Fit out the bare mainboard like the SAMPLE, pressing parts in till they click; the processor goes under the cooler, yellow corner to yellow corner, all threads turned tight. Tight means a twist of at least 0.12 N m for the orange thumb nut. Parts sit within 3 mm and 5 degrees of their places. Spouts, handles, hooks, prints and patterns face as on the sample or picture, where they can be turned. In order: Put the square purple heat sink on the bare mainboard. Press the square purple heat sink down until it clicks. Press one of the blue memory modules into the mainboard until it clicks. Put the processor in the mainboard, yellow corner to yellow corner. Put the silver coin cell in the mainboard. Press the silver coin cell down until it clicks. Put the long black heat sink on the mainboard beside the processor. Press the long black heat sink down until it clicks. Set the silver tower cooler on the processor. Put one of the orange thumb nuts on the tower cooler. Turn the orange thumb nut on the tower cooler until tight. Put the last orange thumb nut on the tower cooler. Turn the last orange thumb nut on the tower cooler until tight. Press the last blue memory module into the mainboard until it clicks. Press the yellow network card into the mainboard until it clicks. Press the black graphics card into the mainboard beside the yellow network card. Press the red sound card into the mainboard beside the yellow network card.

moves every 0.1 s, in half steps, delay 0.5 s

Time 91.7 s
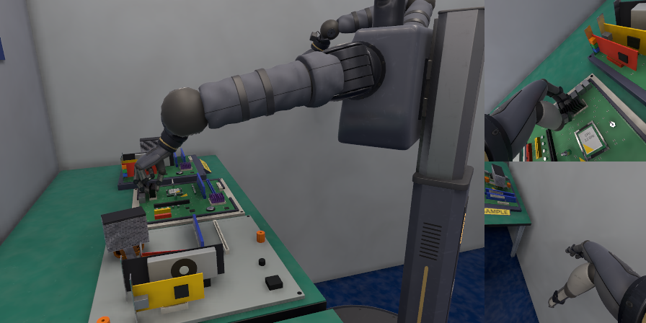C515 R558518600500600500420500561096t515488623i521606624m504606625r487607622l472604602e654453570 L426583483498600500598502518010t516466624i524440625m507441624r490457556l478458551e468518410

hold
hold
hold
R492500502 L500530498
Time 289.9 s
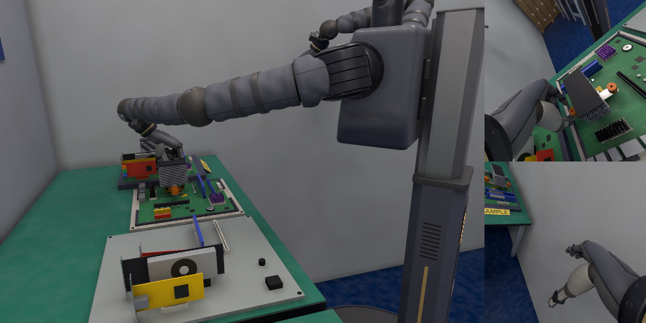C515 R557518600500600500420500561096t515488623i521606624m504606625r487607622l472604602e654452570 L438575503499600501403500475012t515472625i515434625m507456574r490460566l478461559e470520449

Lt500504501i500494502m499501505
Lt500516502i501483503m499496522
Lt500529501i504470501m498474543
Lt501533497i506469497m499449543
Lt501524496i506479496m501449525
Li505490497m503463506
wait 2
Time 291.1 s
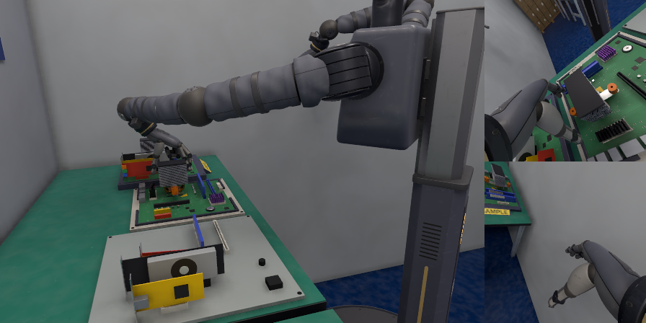C515 R557518600500600500420500561096t515488623i521606624m504606625r487607622l472604602e654452570 L438575503500600501403500475096t515511623i522397625m506401626r490460566l478461559e470519449

hold
hold
L500480500t499491501i500505501m500505500
L500458498t499483501i500512501m500512500
L502438496t500485501i500511500m500512500
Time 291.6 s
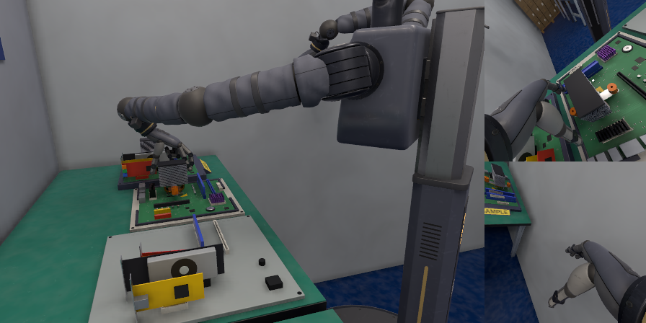C515 R557518600500600500420500561096t515488623i521606624m504606625r487607622l472604602e654452570 L438575503500600501403500475096t516512623i523396625m507394625r490460566l478461559e470519449

L504426492t500488500i500507499m500512500e487464477
L507422480t500486500i500509499m500512500
L514424463t500486500i500512500m500512500
L521446441t500487500i500512500m500512500
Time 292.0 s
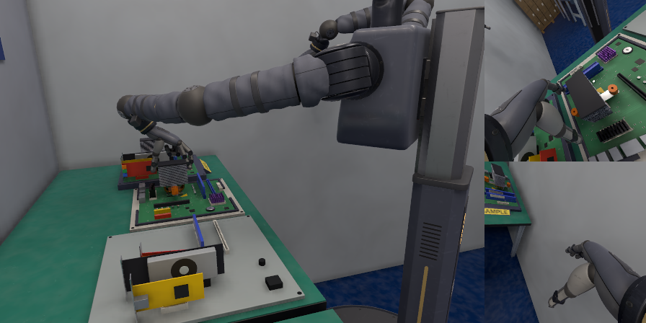C515 R557518601500600500420500561096t515488623i521606624m504606625r487607622l472604602e654452570 L438572503500600501403500475094t515507624i523399626m506397625r490460566l478461559e470519448

L526472423t500490500i500512500m500512500
L531498413t500492500i500512500m500512500
L533514414t500491500i500512500m500512500
L530524415t500501500i500503500m500502500e515508403
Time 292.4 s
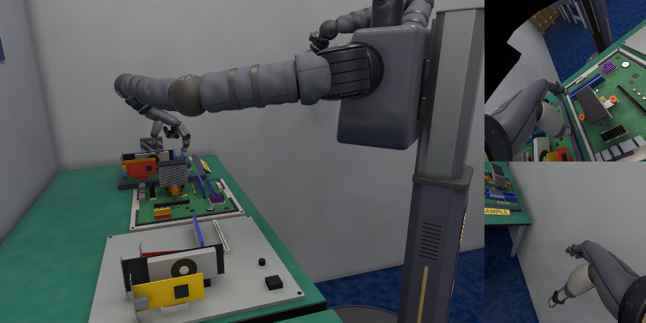C515 R557518601500600500420500561096t515488623i521606624m504606625r487607622l472604602e654453570 L439556500499600500403499475059t515488624i523413625m506414625r490460566l478461559e467512442

L530526417t501489497i500505498m500505498r500500499
L530526417t500497500i500504500m500504500r500500501
L530526417t501491498i500505499m500505499r499500500
L530526415t502479492i499512497m499511496r500500498l501500498
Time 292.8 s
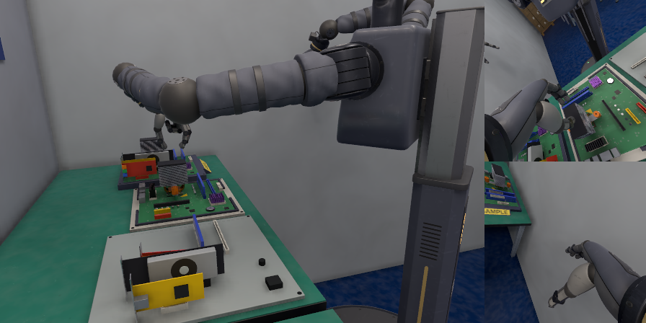C515 R557518600500600500420500561096t515488623i521606624m504606625r487607622l472604602e654453570 L445551483499600501403499475031t515475625i523429625m506429625r490460566l478461559e466513421

L530524415498498498500t500501500i500499500m500501500r500500501l501500500
L530524417t501492498i499504499m500505499r500500499l500500499
L530526417t499513505i501496502m500495503r500500501l500500502
L530526417t500498500i500502500m500502500r500500499l500499500
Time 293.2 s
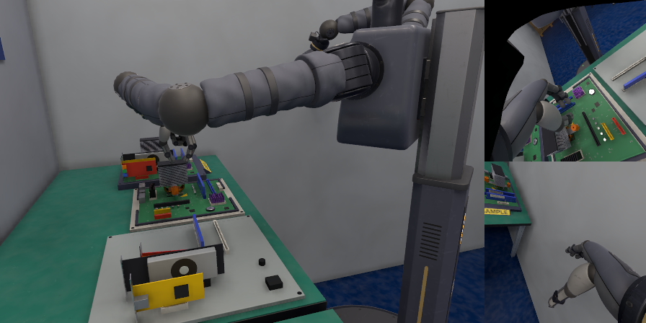C515 R557518600500600500420500561096t515488623i521606624m504606625r487607622l472604602e654453570 L452557464499600501403499475018t515468624i523435625m506436625r490460566l478461559e470514400

L530526417t499510503i501497502m500496502r500500501l500500501
L530526417
L530526419
L528524429t500502500
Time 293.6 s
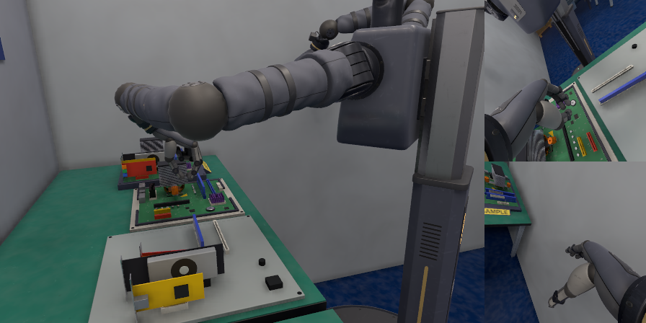C515 R557518600500600500420500561096t515488623i521606624m504606625r487607622l472604602e654453570 L459562446500600500403500474002t516459621i523440624m506442623r490460565l479461558e478513382

L521522443
L512526467
L503526488
L500516498
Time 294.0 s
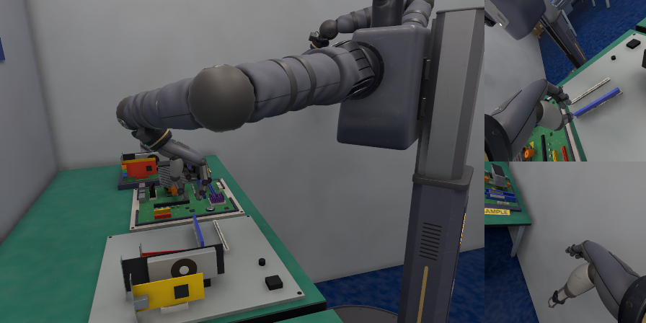C515 R557518600500600500420500561096t515488623i521606624m504606625r487607622l472604602e654453570 L466568427500600500403500474015t515468624i524438626m506438625r490460566l478461559e489507368

hold
L500500502
hold
hold
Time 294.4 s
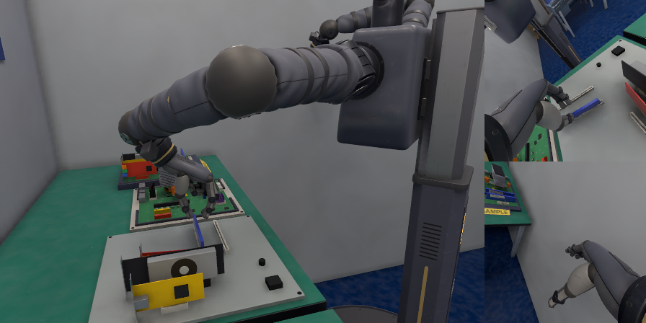C515 R558518600500600500420500561096t515488623i521606624m504606625r487607622l472604602e654453570 L470574417500600500403500474016t515469624i524437626m506438625r490460566l478461559e496501362

hold
hold
hold
L498514498
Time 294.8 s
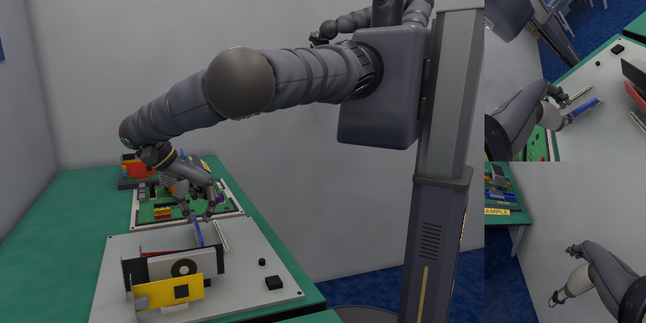C515 R557518600500600500420500561096t515488623i521606624m504606625r487607622l472604602e654452570 L469575417500600500403500474016t515469624i524437626m506438625r490460566l478461559e495502362

L498530498500500502500
L498532498
L498524500
L500512500
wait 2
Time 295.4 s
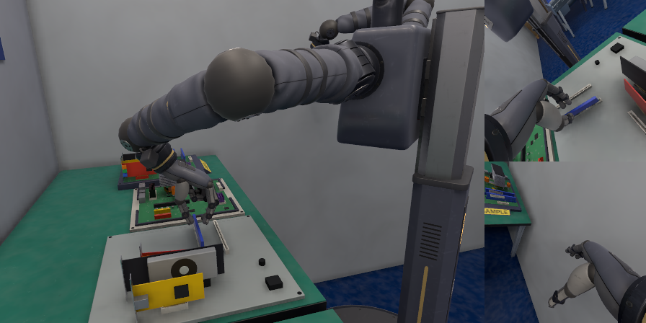C515 R558518600500600500420500561096t515488623i521606624m504606625r487607622l472604602e654452570 L469577417500600500403500474016t515469624i524437626m506438625r490460566l478461559e495502362

Lt500496500i500506500m500505500
Lt500495500
Li500507499m500506499
Lt500496500i500507499m500506499
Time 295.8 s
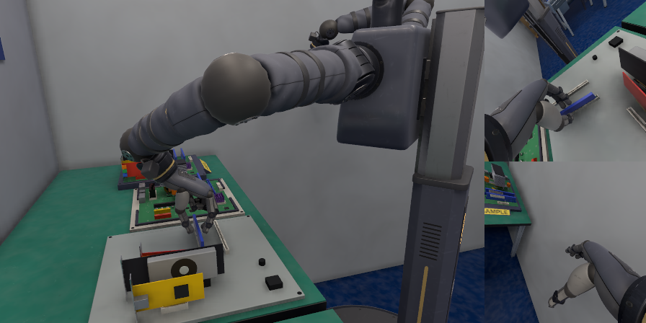C515 R557518600500600500420500561096t515488623i521606624m504606625r487607622l472604602e654452570 L469582417499600500403499474016t515469624i524437626m506438625r490460566l478461559e494503363

Lt500496500i500506500m500505500
Lt500501500i499500500m500504500
Lt500494498i499503498m500501499
Lt501485495i498507497m500504497r500500498l501500498
Lt502477491i498510496m499508495r500500497
